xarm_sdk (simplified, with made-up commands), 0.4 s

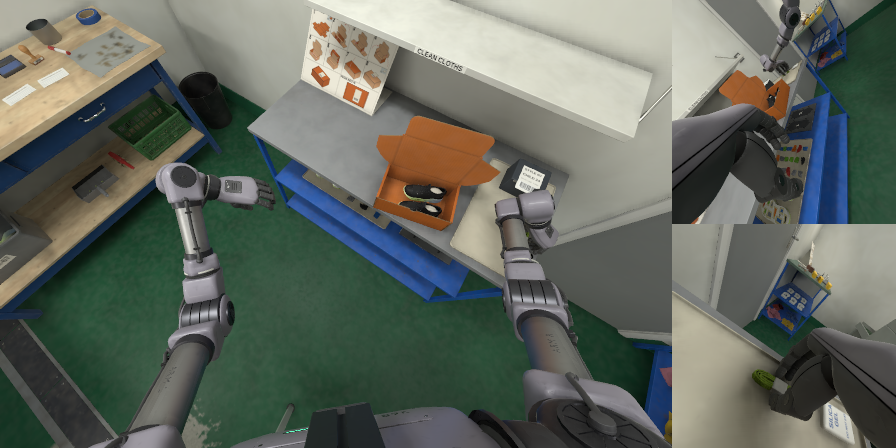R 360 -719 21, 1 -8 -100, -67 -74 5, 25, tips 15 25 124, 22 63 125, 5 67 125, -12 63 122, -32 67 110. L 544 182 167, 12 -18 -97, 10 98 -17, 52, tips 15 -13 125, 24 -80 126, 5 -80 126, -14 -80 122, -35 -80 109. Base. Head -8 69. Camera 215 -8 788, 36 -5 -93, -14 -99 0
right.set_servo_cartesian([360.3, -718.6, 21.2, 177.0, -3.1, -41.6])
right.set_gripper_position(220)
right.move_thumb(15.5, 25.1, 124.2)
right.move_index(21.9, 62.6, 124.9)
right.move_middle(5.0, 67.3, 125.0)
right.move_ring(-12.2, 63.1, 122.0)
right.move_little(-32.3, 67.2, 109.6)
left.set_servo_cartesian([544.1, 181.8, 166.7, -169.9, 8.0, 175.7])
left.set_gripper_position(462)
left.move_thumb(15.1, -13.2, 124.5)
left.move_index(23.5, -80.4, 125.6)
left.move_middle(5.0, -80.2, 125.5)
left.move_ring(-13.7, -80.1, 122.0)
left.move_little(-35.1, -80.4, 108.9)
base.move(0.0, 0.0, 0.0)
head.move(-8.0, 68.7)

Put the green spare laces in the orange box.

right.set_servo_cartesian([360.3, -718.6, 21.3, 177.0, -3.1, -41.6])
right.set_gripper_position(178)
right.move_thumb(14.5, 25.2, 124.4)
right.move_index(21.7, 60.4, 125.5)
right.move_middle(5.0, 60.8, 125.0)
right.move_ring(-12.0, 59.9, 121.2)
right.move_little(-30.6, 58.0, 109.6)
left.move_thumb(14.9, -12.9, 124.6)
left.move_index(23.6, -80.6, 125.6)
left.move_middle(5.0, -80.4, 125.5)
left.move_ring(-13.8, -79.6, 122.0)
left.move_little(-35.1, -80.1, 108.9)
